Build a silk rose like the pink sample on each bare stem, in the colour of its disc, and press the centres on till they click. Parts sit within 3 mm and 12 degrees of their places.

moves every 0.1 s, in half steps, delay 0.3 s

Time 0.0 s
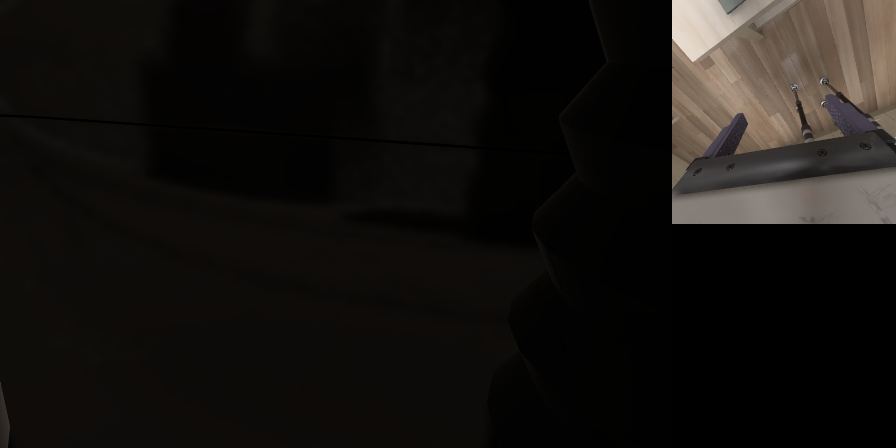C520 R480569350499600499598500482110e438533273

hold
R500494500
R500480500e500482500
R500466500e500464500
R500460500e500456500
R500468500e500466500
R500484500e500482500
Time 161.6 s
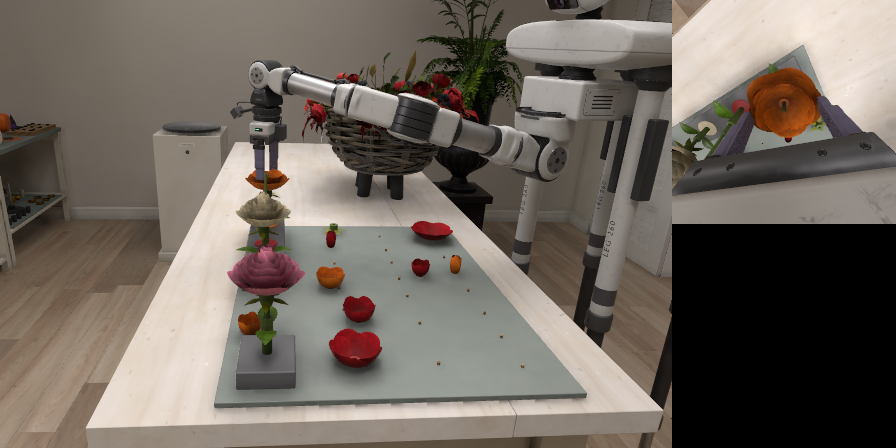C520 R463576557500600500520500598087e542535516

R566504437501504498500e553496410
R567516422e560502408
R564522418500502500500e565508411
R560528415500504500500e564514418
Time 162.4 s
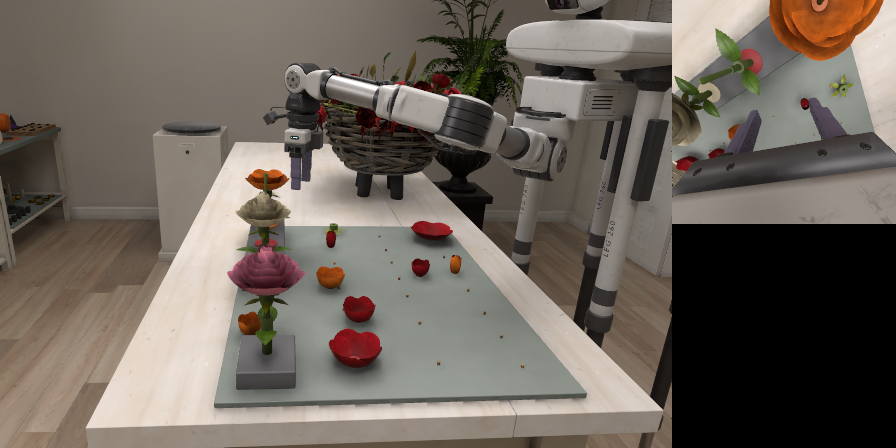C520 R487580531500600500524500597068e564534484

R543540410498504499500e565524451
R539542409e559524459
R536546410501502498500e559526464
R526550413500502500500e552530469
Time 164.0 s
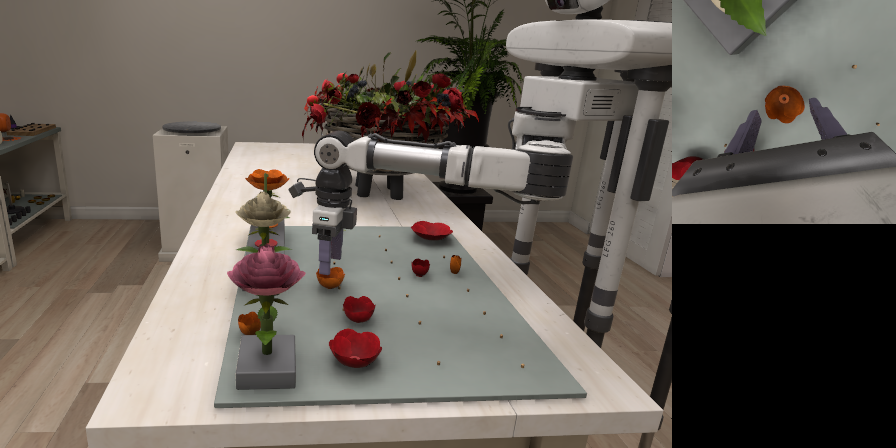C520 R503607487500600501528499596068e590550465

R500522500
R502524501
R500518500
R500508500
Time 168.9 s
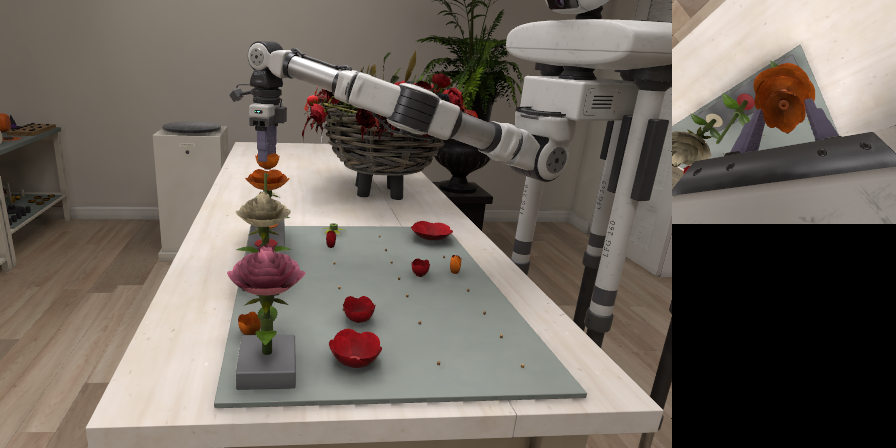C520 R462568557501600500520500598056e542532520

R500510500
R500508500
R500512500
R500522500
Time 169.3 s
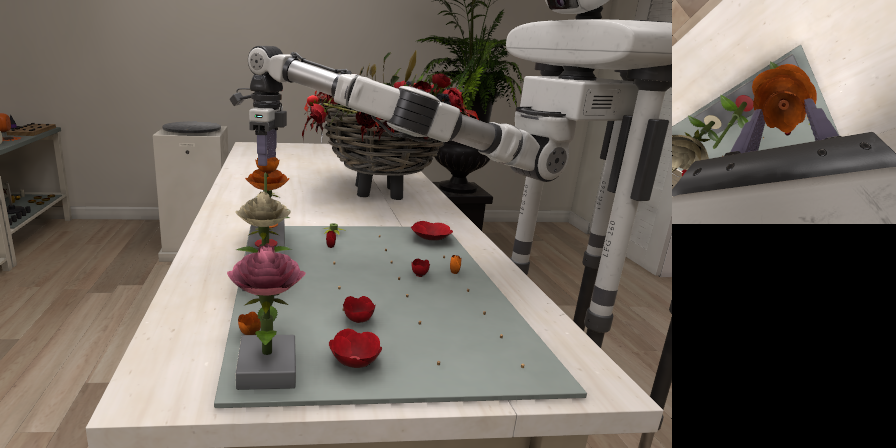C520 R462571557501600500520500598056e541533519

R500528500e500506493
R499520502
R500508500
hold
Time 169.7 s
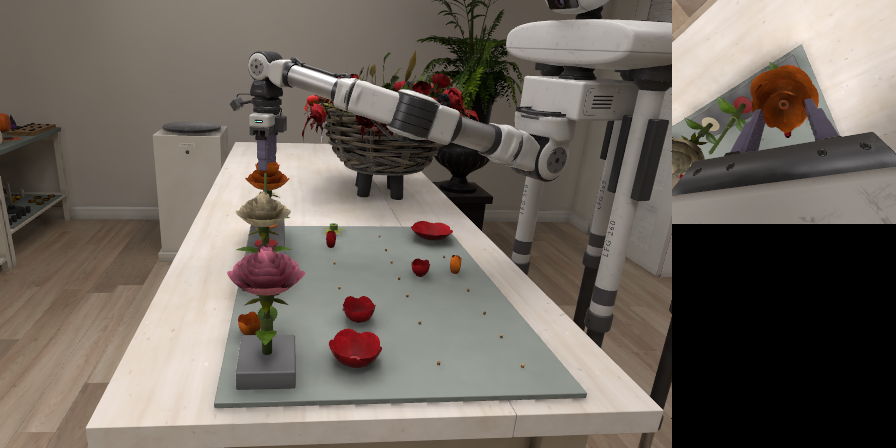C520 R462576557501600500520500598056e541535517

hold
hold
R500500500500500500509
hold
hold
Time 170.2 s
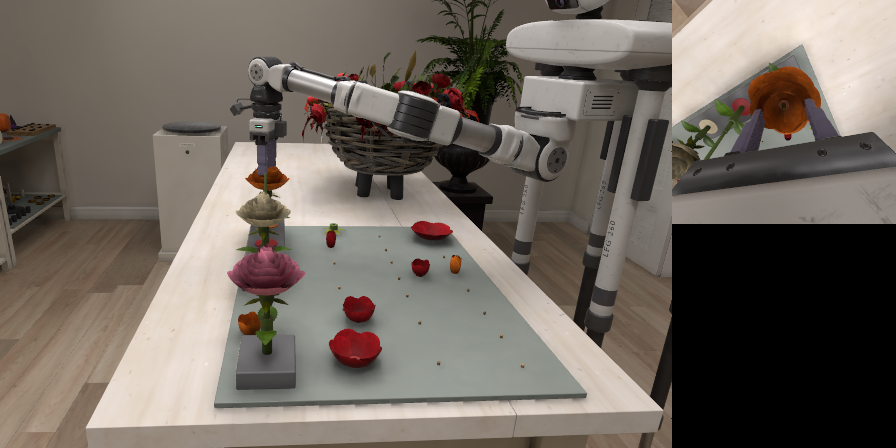C520 R462577557501600500520500598056e541535517

hold
hold
hold
hold
hold
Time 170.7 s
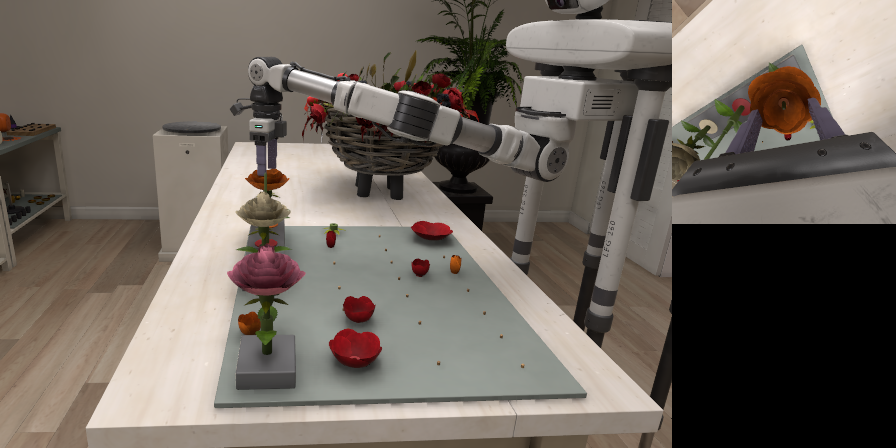C520 R462577557501600500520500598065e541535517

R500484500
R500466500
R500448500
R500442500
R500450500
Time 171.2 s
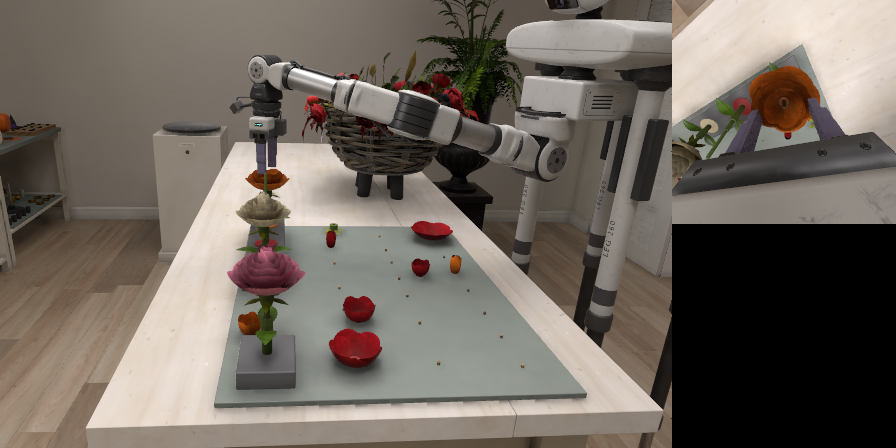C520 R462573557501600500520500598065e541534518

R500466500
R499482502
hold
R500500500
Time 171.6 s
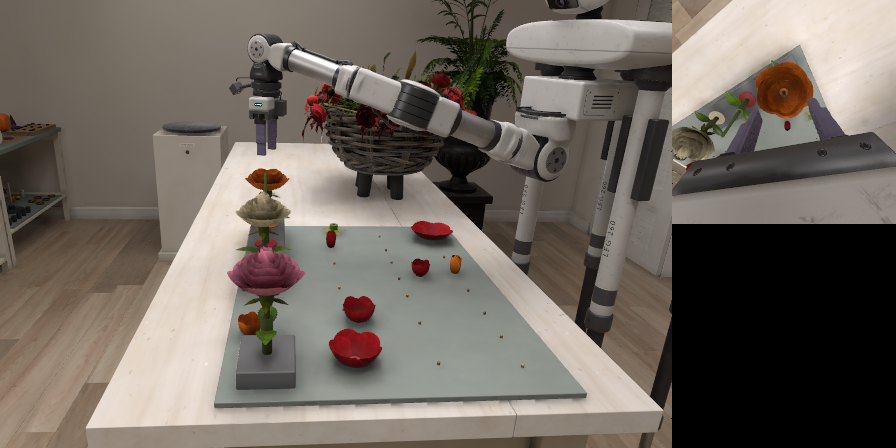C520 R462562557501600500520500598065e542530522

hold
hold
B501505500
B503514500
B504523500
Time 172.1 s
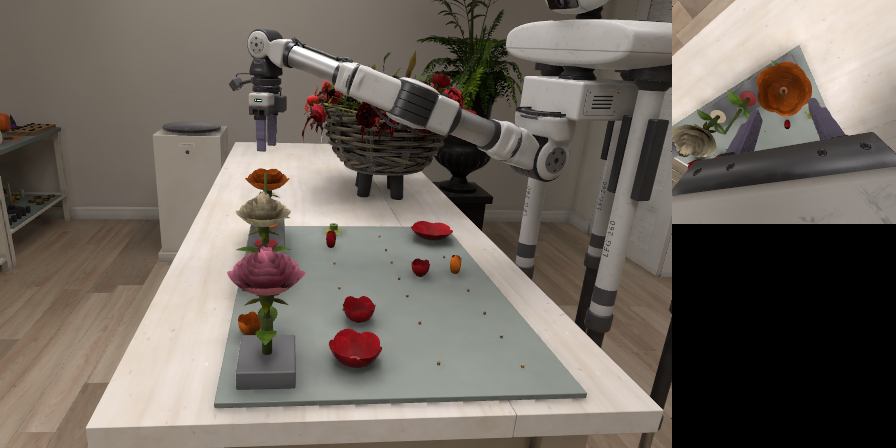C520 R462562557501600500520500598065e541529522

B505530500
B506534501
B507535501
B507533500
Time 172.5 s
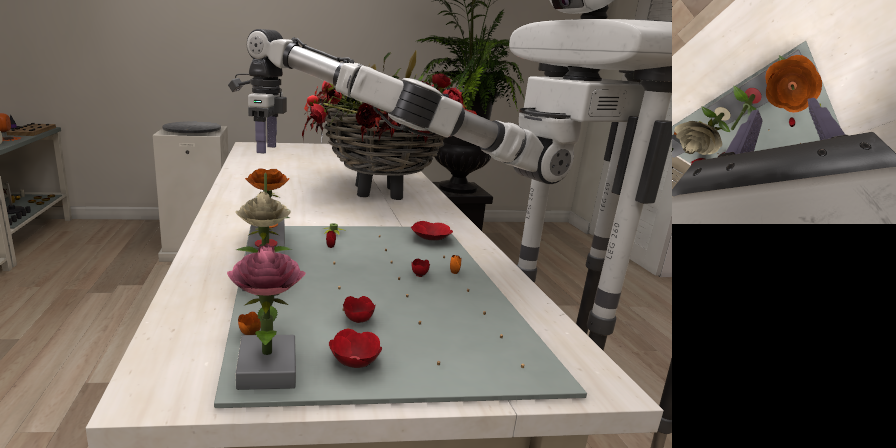C520 R463562548501600500520500598065e543529514

B505528500
B503520500
B502511500
hold
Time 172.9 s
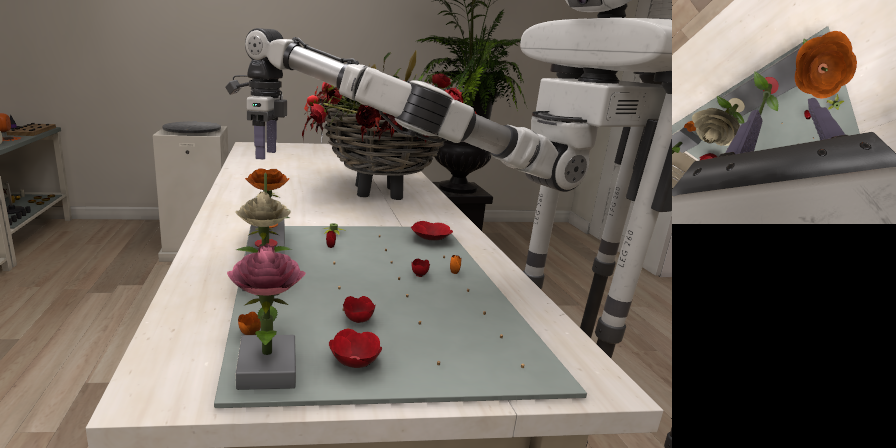C520 R465562533501600500520500598065e544529499

hold
hold
hold
hold
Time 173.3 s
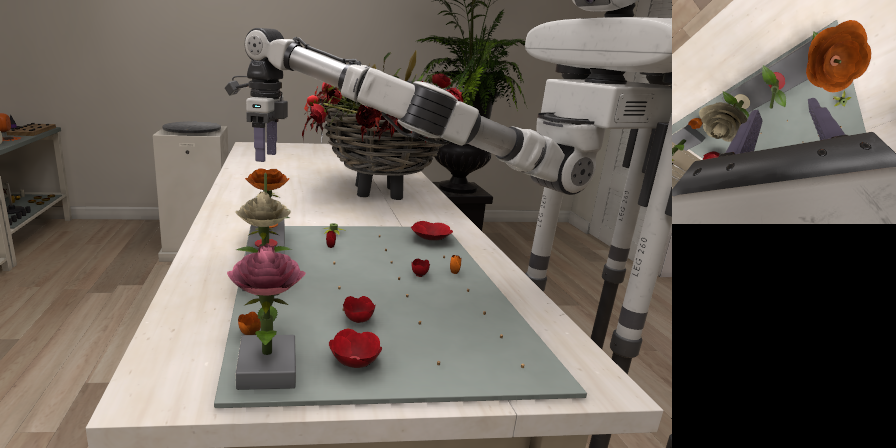C520 R465562531501600500520500598065e544529496

hold
hold
hold
R501498486500494500483
R501496468500486500500
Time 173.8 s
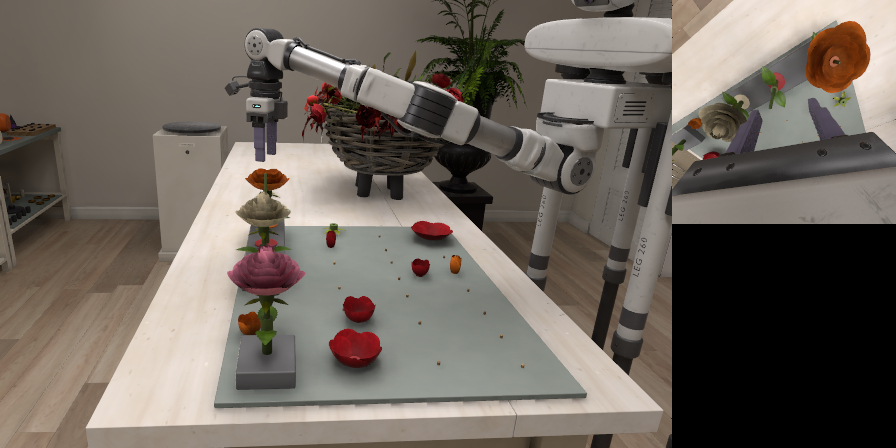C520 R465562531501600500520500598065e544529496

R502494450500478503500
R504494436500472503500
R504494424500468503500
R503496418500466503500e523492455
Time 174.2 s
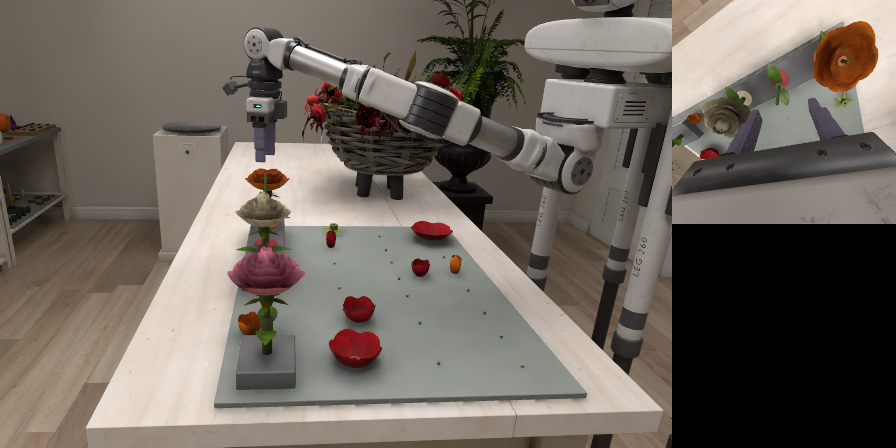C520 R465561525500600500510500599051e546529492

R502500415500464503500e525492456
R504502414500464503500e522496459
R505506415499464502500
R504508416498464503500
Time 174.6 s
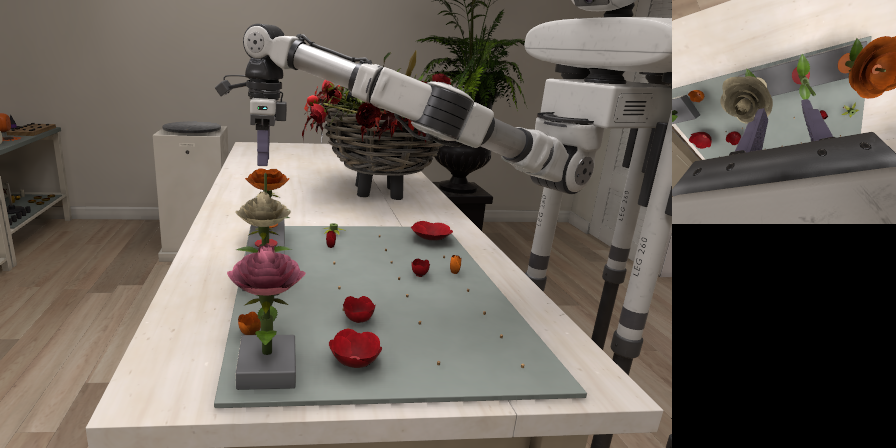C520 R466561508497600500485500599048e551528483

R503512418498464503500
R502514415498464503500
R504518416498464503500e518504471
R503522418498464503500e517504473
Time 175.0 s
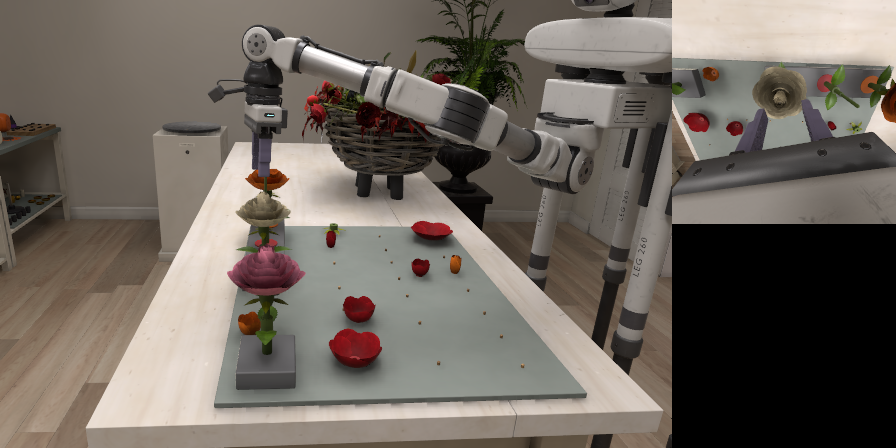C520 R467563487495600498456500590048e555529475

R503528421498464503500e513508475
R503534421499464502500
R503540425499464502500
R503546428498464503500
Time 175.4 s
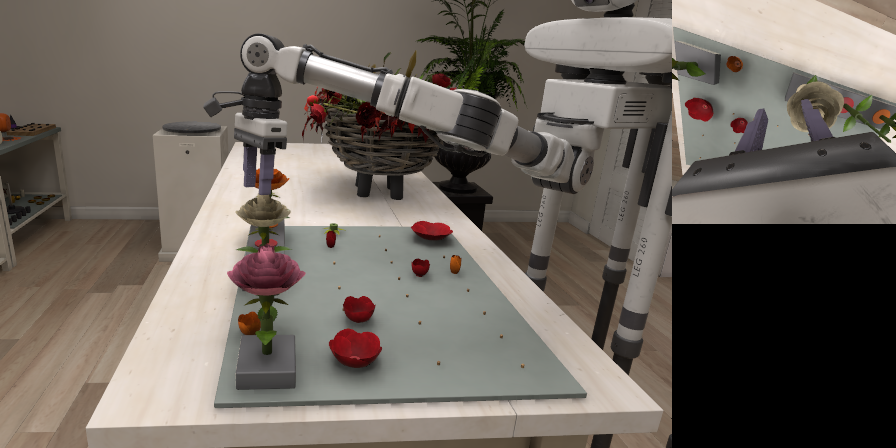C520 R468567472494600495436500577048e559531469

R502552432496466502500
R502556440496466502500
R501562444496464502500e502526487
R501568451497464500500e501526491
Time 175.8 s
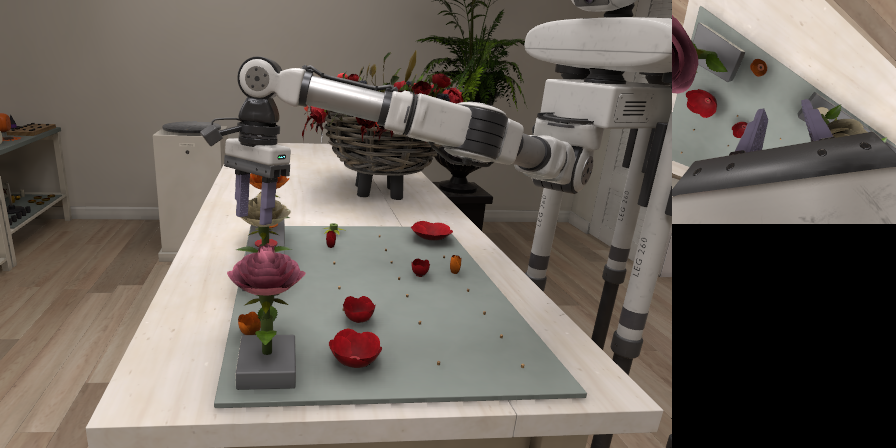C520 R469577456495600492418500557048e561536464

R502572460497464500500e498530493
R501576468496464502500e499536492
R499572474496468502500e495532496
R500562483499474502500e495530496
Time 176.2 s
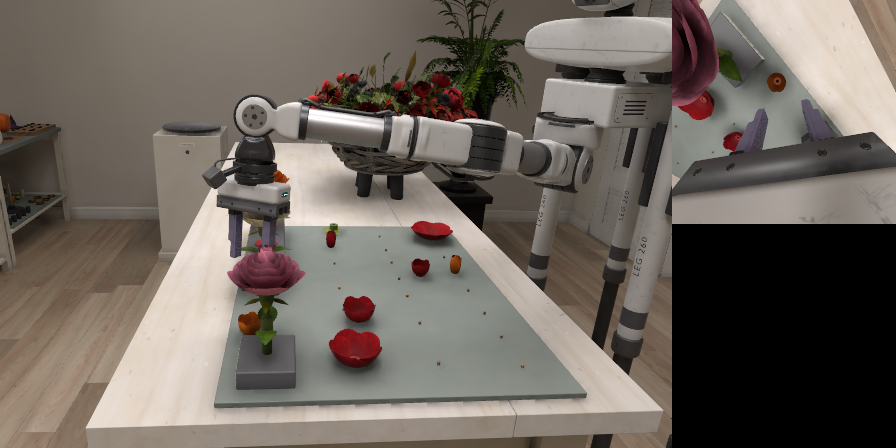C520 R469591446497599489406500533048e560542462

R500548490499482502500e497524498
R499536494
R500518497500498500500
R501506498
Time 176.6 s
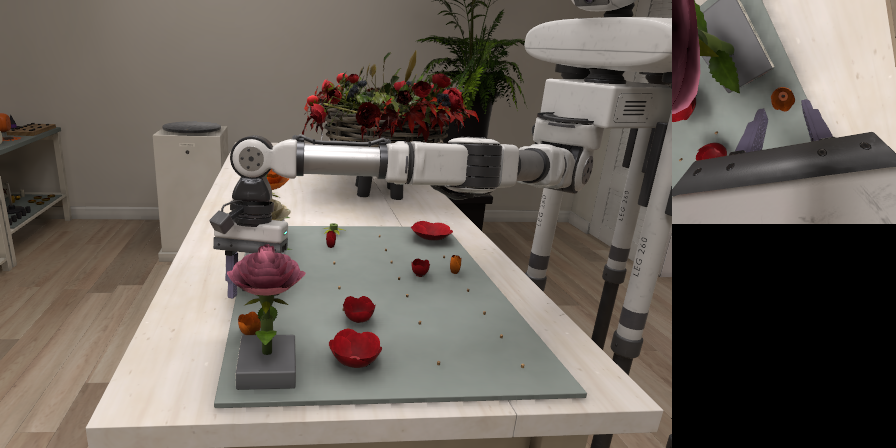C520 R469605441498599487401500514048e560549462

hold
hold
R500508500
R501516498
R502522497
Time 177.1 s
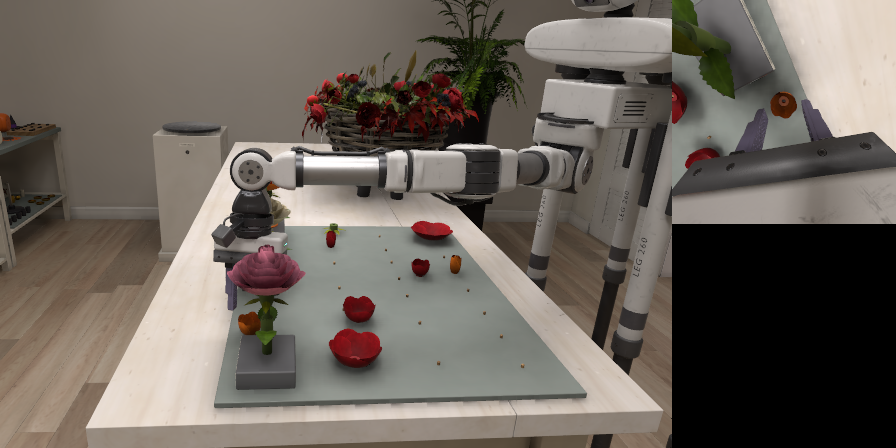C520 R469607441498599487401500513048e560550462

R501524496
R500518497
R498510499
hold
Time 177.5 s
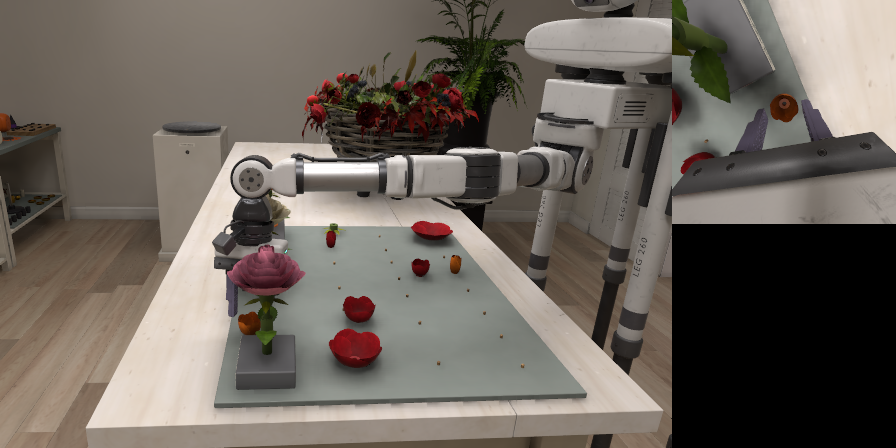C520 R469612440498599487401500513048e560552461

hold
R500500500500500500489
hold
hold
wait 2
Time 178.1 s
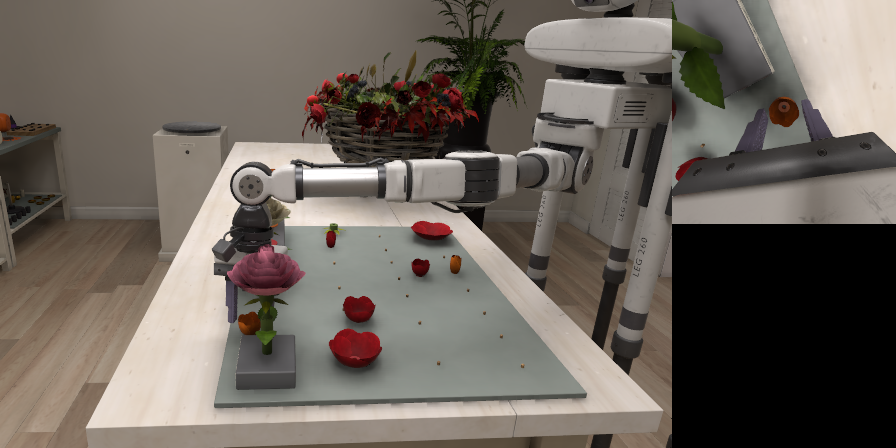C520 R469613440498599487401500513048e560553461

hold
hold
hold
hold
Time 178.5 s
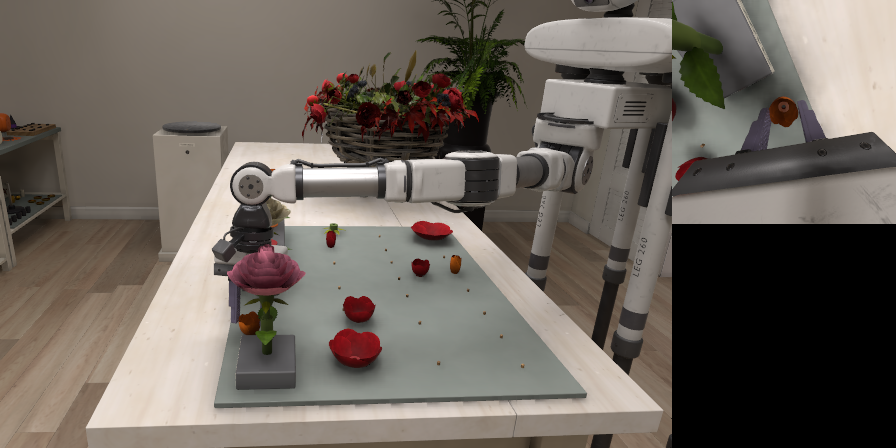C520 R469613440498599487401500513037e560553461

hold
R502480501500502500500
R500456503500506500500
R500430507500516500500
R500414517500524500500e506452502
R498406533500530500500
R497404548500532500500
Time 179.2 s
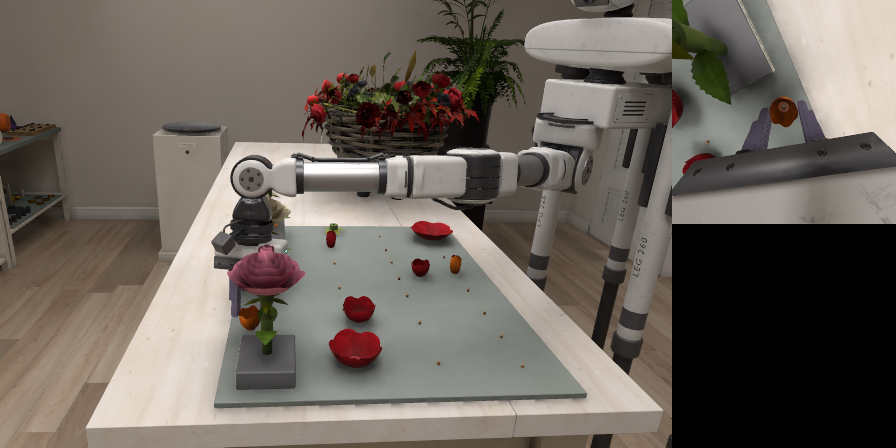C520 R469607441498599487401500516037e560549461

R497410562500534500500
R497416572500534500500
R497426582500534500500e497454518
R494434590500534500500
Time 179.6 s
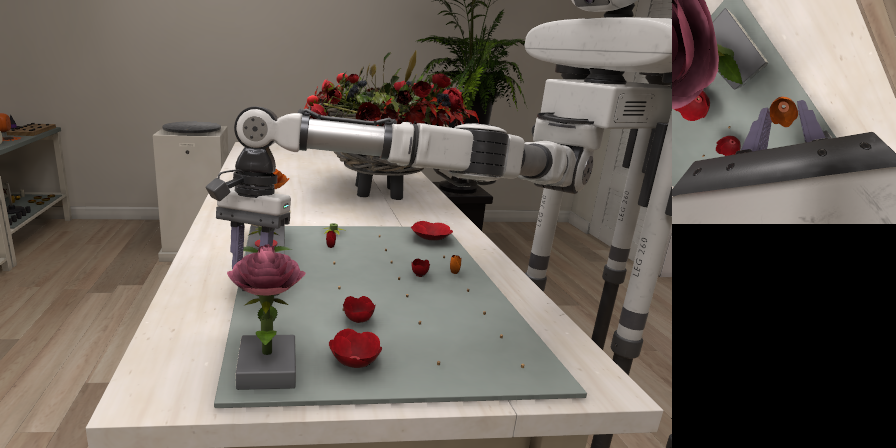C520 R469584451494599487409500541037e562539462

R495442595500534500500
R497448599501534498500
R497452602501532498500e486474532
R495458605500534500500e484474535
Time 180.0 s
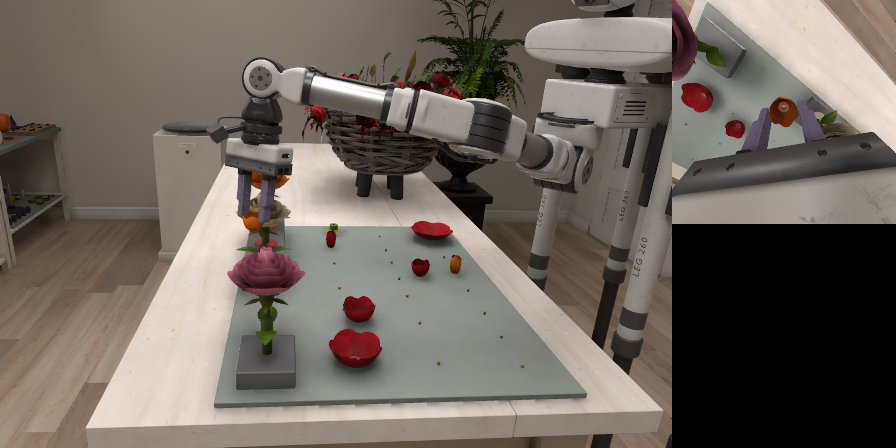C520 R468569470491599489422500563037e561531466

R495464605500534500500e481482536
R497468606500534500500e480486537
R496472608500534500500e478488544
R496474611500534500500e476490547
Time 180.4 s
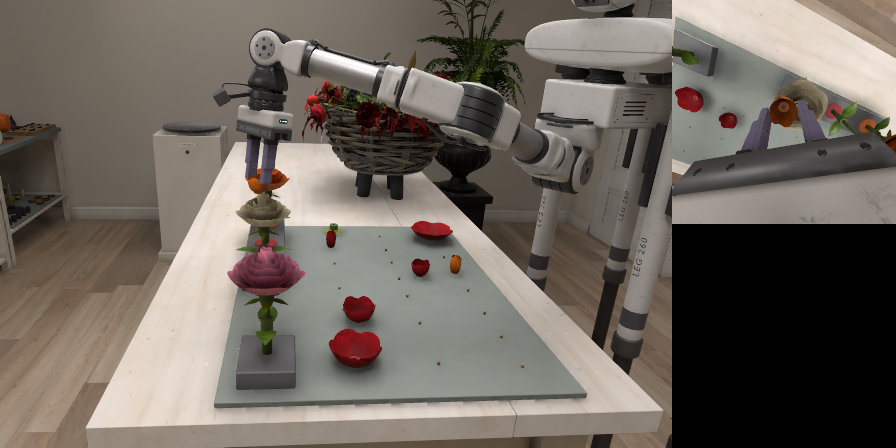C520 R467560492489599492441500580037e558526474

R496478611500532500500e475492551
R496484611500532500500e476494554
R496490611501534498500e476498557
R498492612501534498500e476500560
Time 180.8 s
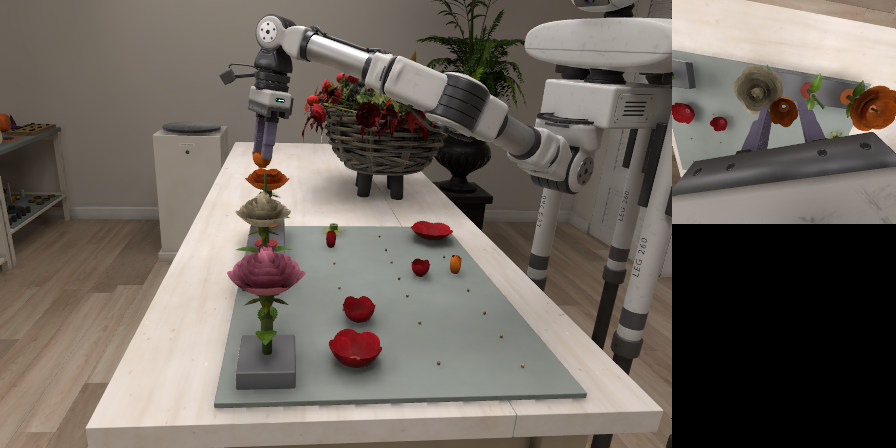C520 R466555512487599494460500592037e552523484

R498498612500534500500e477502562
R498504612502534501500e476508564
R496512611502534501500e476512567
R496520608500532500500e481512570
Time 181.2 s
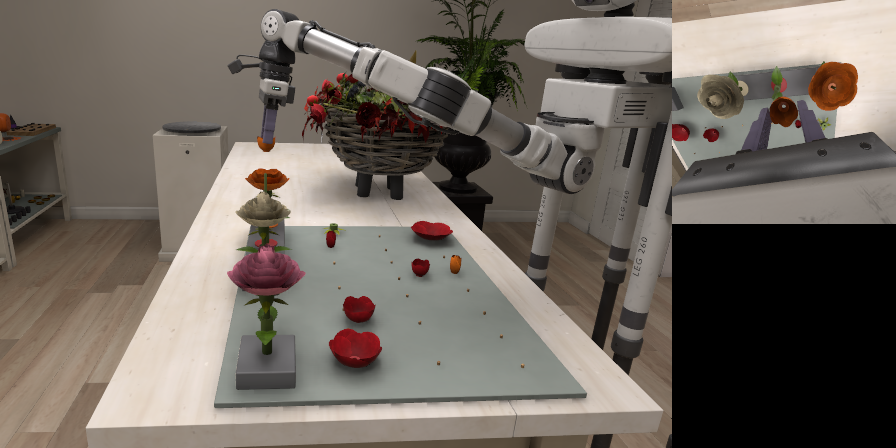C520 R465553539487599498487500599037e547523497

R497532592499530502500
R498542570499526502500
R499544539500516500500
R499536514501508498500
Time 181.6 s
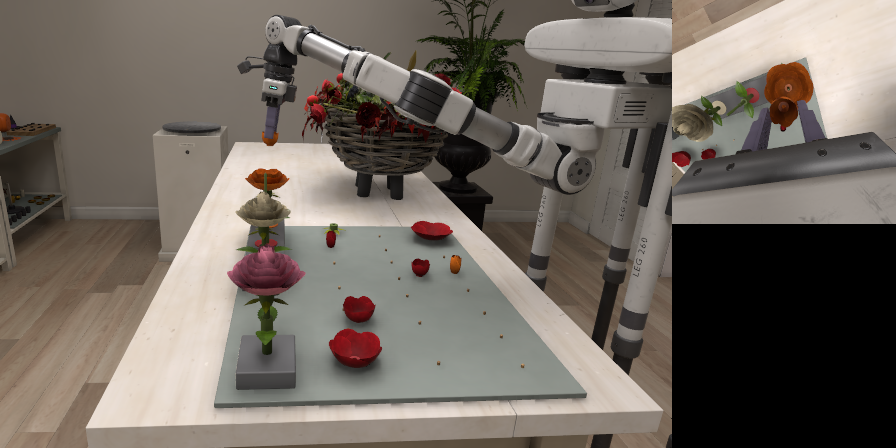C520 R464557562487599501511500599037e542526511

R499520502
R500506500
hold
hold
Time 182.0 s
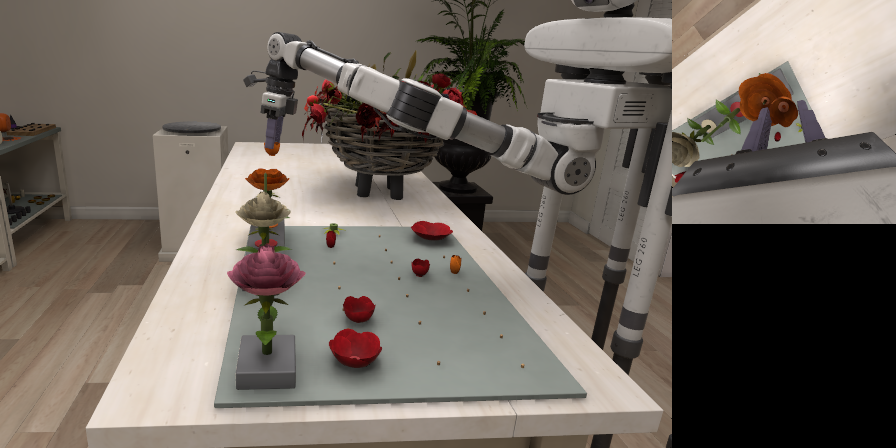C520 R464564567487599502520500598037e541530512

R497496480
R493496462
R493500452
R493506455e508500466
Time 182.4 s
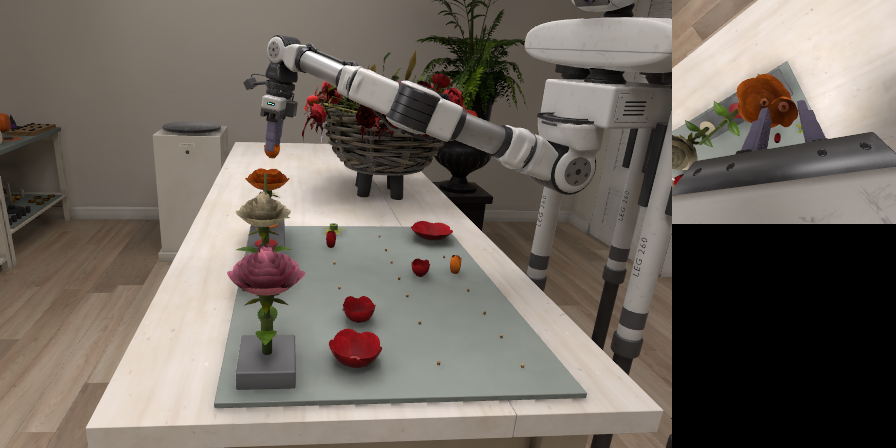C520 R464564566487599502520500598037e541530511

R494516471e506502475
R498522489
R500518500500500500500
hold
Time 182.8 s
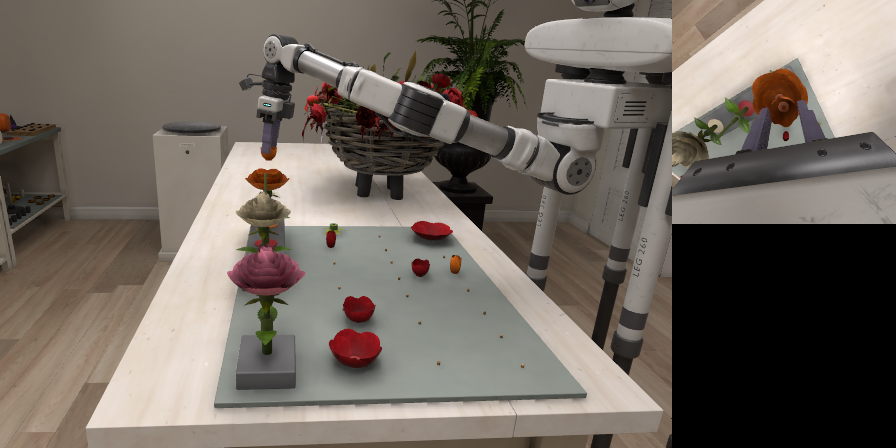C520 R463566557487599503519500598037e542530505

hold
hold
R500514500
R500528500
